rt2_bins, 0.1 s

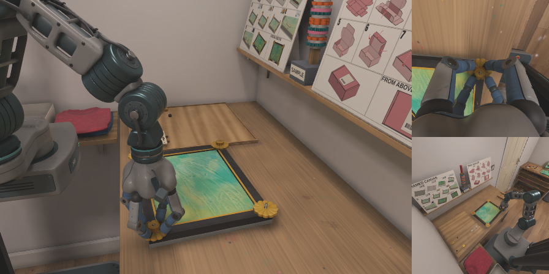R 362 -296 58, 0 0 -100, -80 60 0, 36, tips 0 -27 157, 28 0 158, 0 28 158, -27 0 158. Base. Camera 341 -844 520, 21 87 -44, 97 -23 1

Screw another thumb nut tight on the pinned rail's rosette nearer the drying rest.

0 128 128 128 128 128 128 198 128 128 128 128 128 128 128 128 128 128 128 128 128 128 128
